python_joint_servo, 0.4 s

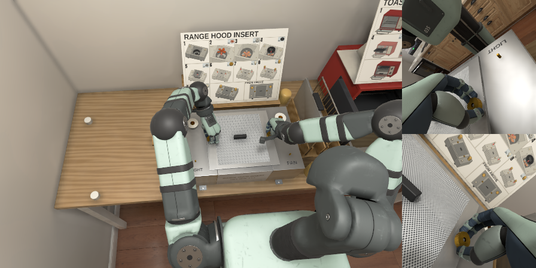R joints 147 8 32 128 37 11 18, 464 -124 142, -1 0 -100, 100 -10 -1, 16, tips 7 24 104, 21 52 105, 5 54 105, -9 36 47. L joints 126 7 13 79 -29 -78 -118, 463 121 144, -1 -1 -100, 88 48 -1, 18, tips 14 -26 104, 21 -55 105, 5 -57 105, -9 -36 47. Torso joints 741. Base. Camera 24 198 975, 48 -5 -87, -8 -100 1
right.servo_j([2.562, 0.138, 0.563, 2.240, 0.643, 0.198, 0.316])
right.gripper.move(0.016)
right.move_thumb(0.007, 0.024, 0.104)
right.move_index(0.021, 0.052, 0.105)
right.move_middle(0.005, 0.054, 0.105)
right.move_ring(-0.009, 0.036, 0.047)
left.servo_j([2.204, 0.127, 0.233, 1.384, -0.509, -1.362, -2.056])
left.gripper.move(0.018)
left.move_thumb(0.014, -0.026, 0.104)
left.move_index(0.021, -0.055, 0.105)
left.move_middle(0.005, -0.057, 0.105)
left.move_ring(-0.009, -0.036, 0.047)
torso.move(0.741)
base.move(0.000, 0.000, 0.000)

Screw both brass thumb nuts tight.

right.servo_j([2.506, -0.098, 0.662, 2.064, 0.939, -0.157, 0.969])
right.gripper.move(0.000)
right.move_thumb(0.021, 0.043, 0.099)
right.move_index(0.019, 0.045, 0.102)
right.move_middle(0.005, 0.049, 0.103)
left.servo_j([2.168, -0.109, 0.101, 1.239, -0.732, -1.574, -2.372])
left.gripper.move(0.003)
left.move_thumb(0.013, -0.042, 0.098)
left.move_index(0.019, -0.049, 0.103)
left.move_middle(0.005, -0.050, 0.102)
base.move(0.000, 0.000, -0.001)
